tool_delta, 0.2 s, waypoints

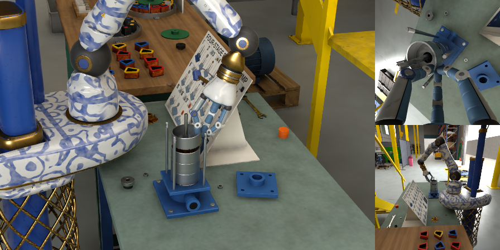R 52 759 1394, -37 92 -13, 89 39 24, 2, tips 0 -13 147, 6 4 146, -5 4 146. Base. Camera 958, 1 47 88, 100 -2 0

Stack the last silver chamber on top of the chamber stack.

R500503505500501500498t500510495i488493492m513492492 B500500500
